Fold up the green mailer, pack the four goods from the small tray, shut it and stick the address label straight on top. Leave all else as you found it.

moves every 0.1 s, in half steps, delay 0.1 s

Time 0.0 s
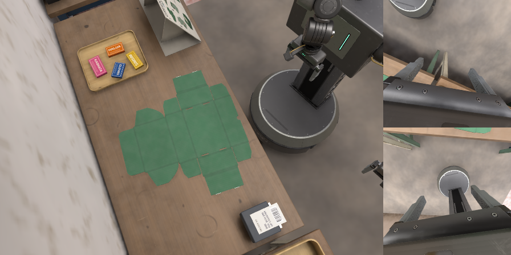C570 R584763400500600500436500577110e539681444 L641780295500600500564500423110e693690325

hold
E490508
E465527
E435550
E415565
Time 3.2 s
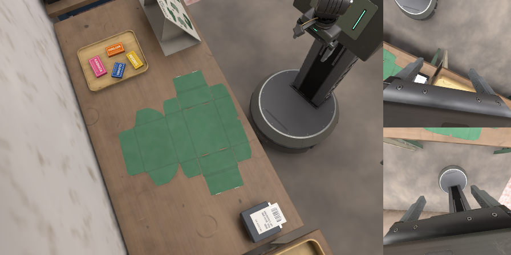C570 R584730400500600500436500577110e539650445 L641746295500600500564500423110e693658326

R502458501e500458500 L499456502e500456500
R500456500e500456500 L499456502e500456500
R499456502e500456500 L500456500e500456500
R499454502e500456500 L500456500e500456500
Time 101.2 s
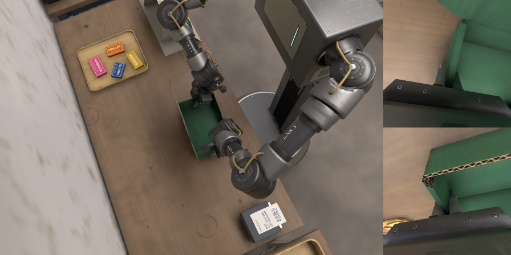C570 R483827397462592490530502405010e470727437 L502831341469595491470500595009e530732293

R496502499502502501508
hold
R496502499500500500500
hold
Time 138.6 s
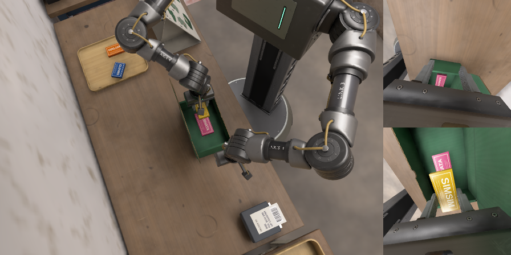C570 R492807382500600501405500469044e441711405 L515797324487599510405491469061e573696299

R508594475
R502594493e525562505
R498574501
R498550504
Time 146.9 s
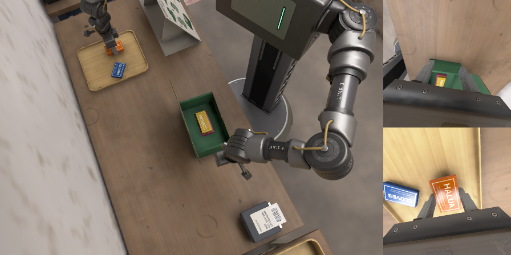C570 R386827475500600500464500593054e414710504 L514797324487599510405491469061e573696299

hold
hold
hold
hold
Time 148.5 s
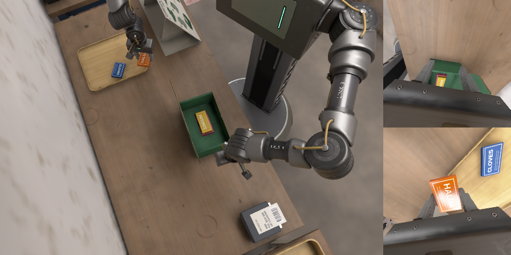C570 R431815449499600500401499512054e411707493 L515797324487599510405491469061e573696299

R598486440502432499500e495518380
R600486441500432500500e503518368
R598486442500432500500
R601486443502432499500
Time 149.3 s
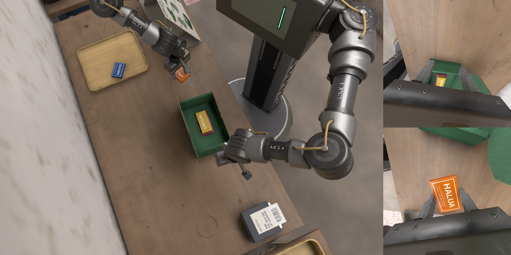C570 R471809425500600500434500425054e417715439 L515797324487599510405491469061e573696299

R559486455500482500500e552494413
R525488471500530500500e523488459
R502490480499562498500e502486490
R493490485499570498500e497486500
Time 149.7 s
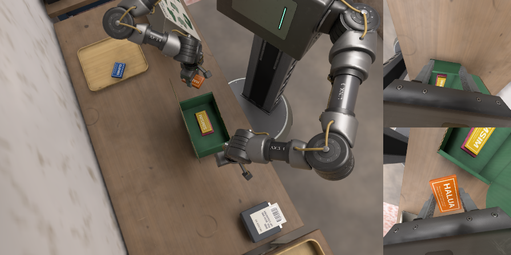C570 R484807415499600500447500415054e428714420 L515797324487599511405491469061e573696299

R491490484500572500500
R495490478500570500500
R503492461500558500500
R510496441500542500500
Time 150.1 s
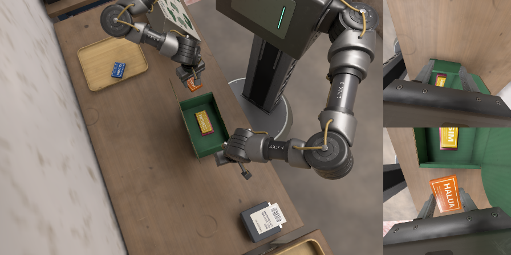C570 R483805413500600500416500446054e428712419 L514797324487599510405491469061e573696299

R522500418500522500500
R532504402
R538506391e556496439
R538512394e558498442
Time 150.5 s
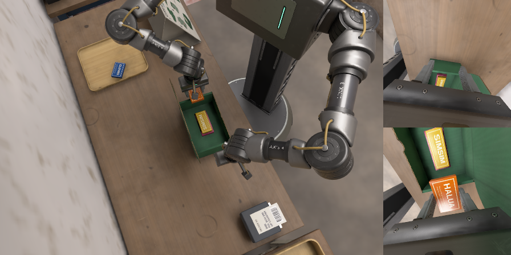C570 R486805396500600500405500469054e434711411 L515797324487599510405491469061e573696299

R534532405
R526556425
R513576457
R504584486
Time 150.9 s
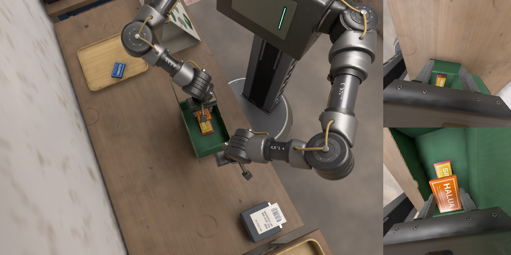C570 R493811377500600501405500469054e446714401 L515797324487599510405491469061e573696299

R498574501
R498552504
R498524504
R500508503
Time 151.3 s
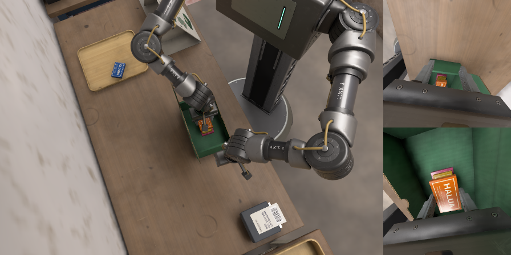C570 R494826375500600500405500469054e450724402 L515797324487599510405491469061e573696299

hold
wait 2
R500498500500502500514
R501496502
R501484502e496482495
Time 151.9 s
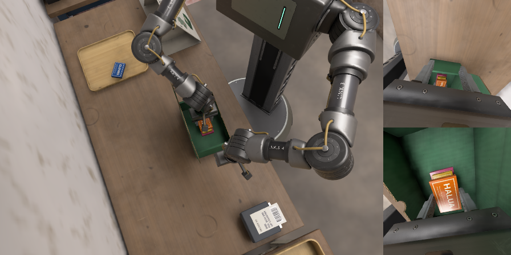C570 R494827375500600500405500469054e450725403 L515797324487599510405491469061e573696299

R500470500
R500462500
R500462500
R500462500
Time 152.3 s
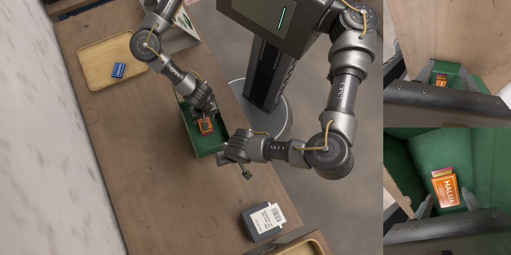C570 R494822375500600500405500470068e449721402 L515797324487599510405491469061e573696299

R498462501
R498464504
R495464512
R487464534
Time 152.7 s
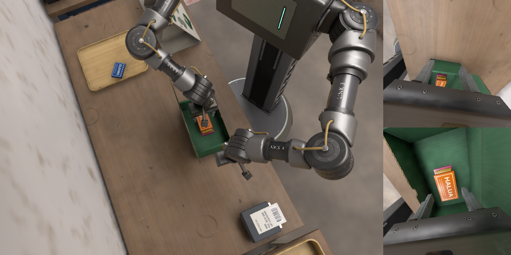C570 R494814375500600500405500470068e447716401 L515797324487599510405491469061e573696299

R481464561
R472472584e449478539
R467480600
R463486605
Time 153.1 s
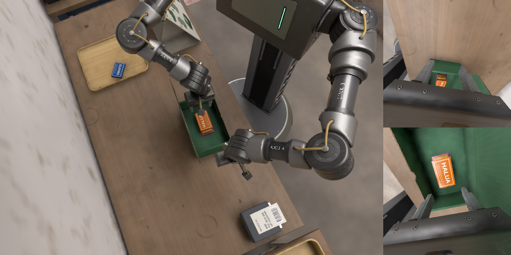C570 R490807386500600500405499470068e440712406 L515797324487599511405491469061e573696299

R465488606502498499500
R470494607502486499500
R476500610501470502500
R479508608501452502500
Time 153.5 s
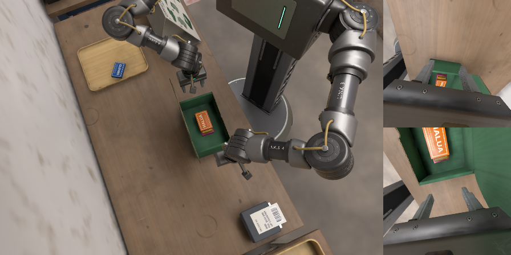C570 R484805405500600500405500469068e428711418 L515797324487599510405491469061e573696299

R475514603500444500500e462522569
R452514583e450510598
R426510558500498500500e439492626
R402504534503524500500e441476643
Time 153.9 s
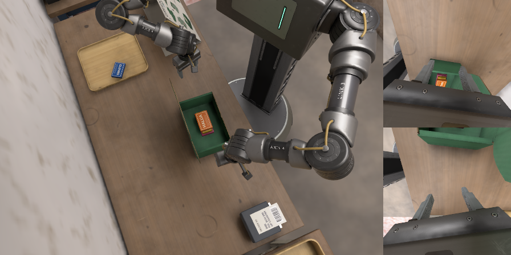C570 R477807428500600499420499439068e420715433 L515797324487599511405491469061e573696299

R391502517502536499500e454462640
R387500507500540500500e466460626
R388500504498540501500
R388498504500540500500
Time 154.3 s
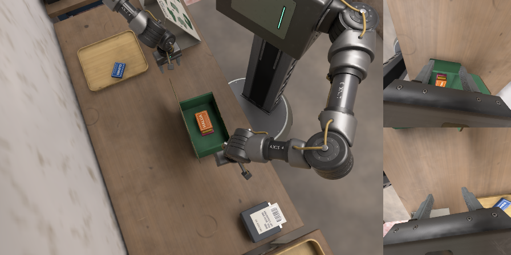C570 R456808433500600500410500457068e410709461 L515797324487599510405491469061e573696299

R387498507500540500500
R386502511500542500500
R388504514498540501500
R391508520500534503500
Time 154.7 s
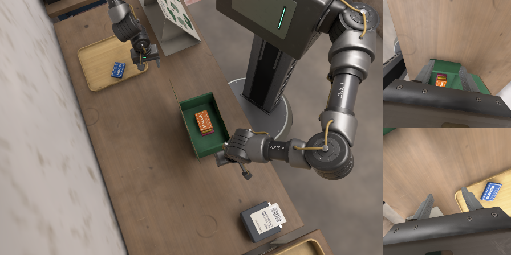C570 R433808434500600500401501485068e408704479 L515797324487599510405491469061e573696299

R393512526501530502500e503494534
R397518533500524500500e503494531
R398522537498522501500e504500526
R397526546500520503500e503504519
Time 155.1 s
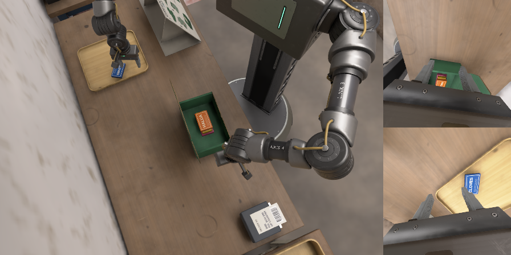C570 R411810439500600500400500506068e409703487 L515797324487599510405491469061e573696299

R407524542501520502500e502508509
R438514526
hold
R497500500498500501500
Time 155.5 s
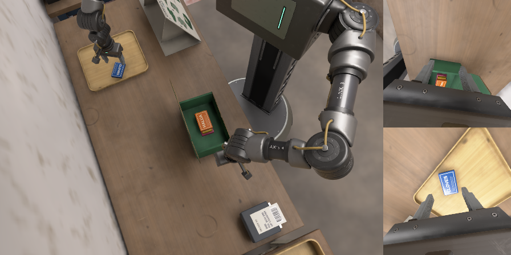C570 R393815447500600500402500519068e410704489 L515797324487599510405491469061e573696299

hold
hold
R503534500500500500505
R502566499
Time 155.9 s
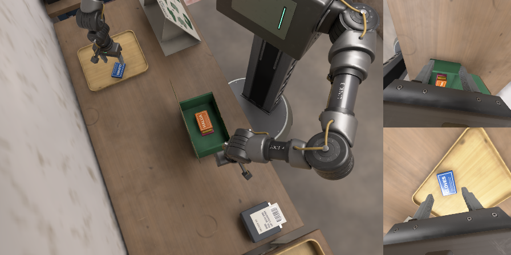C570 R393814447500600500402500519068e410704490 L515797324487599510405491469061e573696299

R502576499
R500564497
R502550499
R501540502
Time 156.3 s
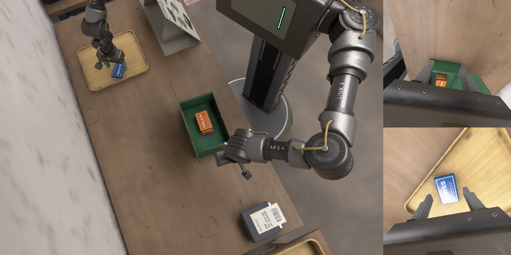C570 R393828447500600500402500519073e410712484 L515797324487599510405491469061e573696299

R501524502
hold
hold
R500498500500500500473
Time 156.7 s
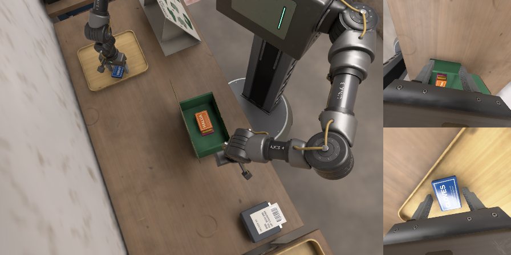C570 R393834447500600500402500519073e411716482 L515797324487599510405491469061e573696299

hold
hold
hold
hold
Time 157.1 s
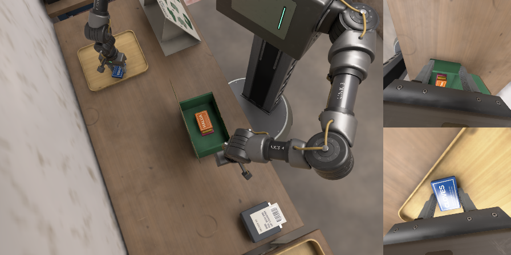C570 R393833447500600500402500519051e411716482 L515797324487599510405491469061e573696299

hold
R500494500500500500493
R500466500500500500504
R500440500e492456518
R500450500e495464515
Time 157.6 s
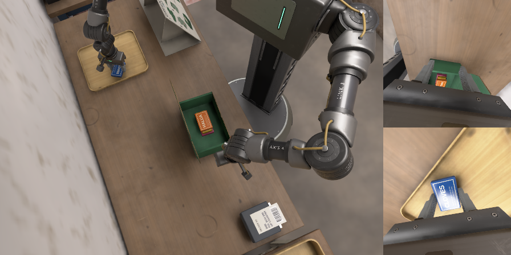C570 R393829447500600500402500519051e411715483 L515797324487599510405491469061e573696299

R503478500
hold
hold
hold
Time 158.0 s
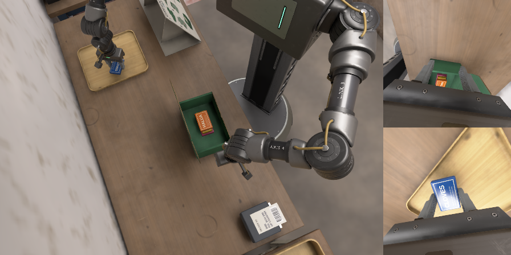C570 R393825447500600500402500519051e410710486 L515797324487599510405491469061e573696299

hold
hold
R528472487500494500500
R556446473500488500500
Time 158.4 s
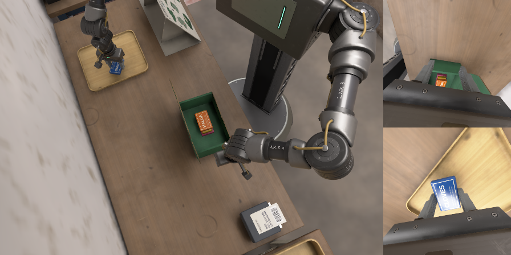C570 R393824447500600500402500519051e410710486 L515797324487599510405491469061e573696299

R581438462501484502500
R594446462500482500500
R601456461502480499500e495482478
R604464464502478499500e494486468
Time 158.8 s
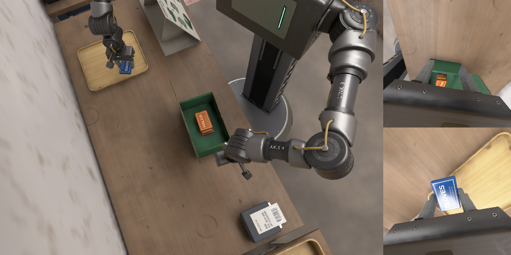C570 R410813440499600500400499507051e409705487 L515797324487599510405491469061e573696299

R607472469502472499500e495494457
R610480477502466499500e496504456
R613490485500460500500e499512446
R617496492499458498500e504518436
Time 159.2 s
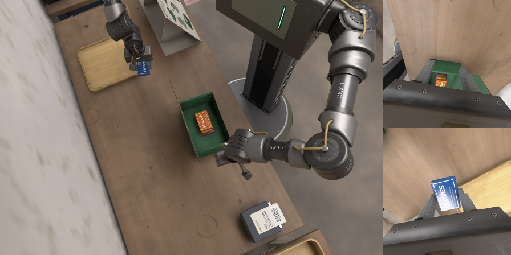C570 R432807434499600500401499486051e408703480 L515797324487599510405491469061e573696299

R615500493500460497500
R615500493502460499500
R615500493500458500500
R616500491500458500500
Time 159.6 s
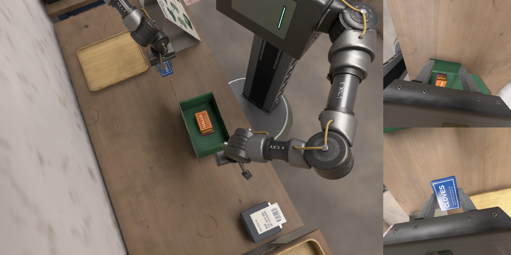C570 R455807432499600500409500458051e410708464 L515797324487599510405491469061e573696299

R615498483502458499500
R606496470502464499500e563526346
R578490444500500500500e563502364
R549486419500542500500e551480396
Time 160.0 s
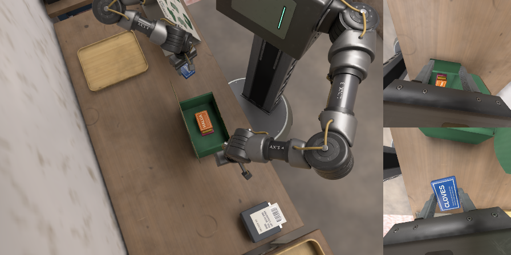C570 R477807428500600500423500436051e419716437 L515797324487599510405491469061e573696299

R529484399500558500500
R521488392500552500500
R524496390499532498500
R530502387
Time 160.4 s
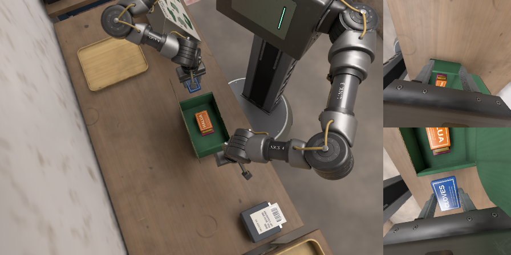C570 R483804407499600501405500467051e428711418 L515797324487599510405491469061e573696299

R536504388
R537508392e557494441
R536520398
R530534409
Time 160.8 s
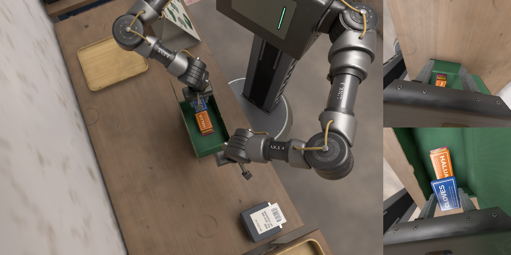C570 R490806385500600500405500470051e438710407 L515797324487599510405491469061e573696299

R520560443
R508576475
R500572497
R497550503
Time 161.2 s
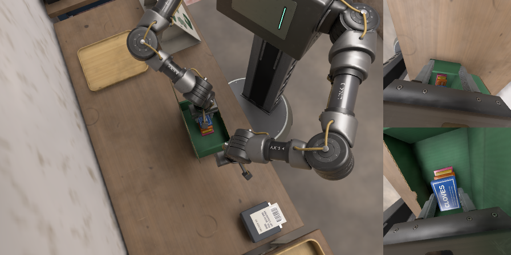C570 R494818374500600500405500470051e448718401 L515797324487599510405491469061e573696299

R498524504
R500508503
hold
hold
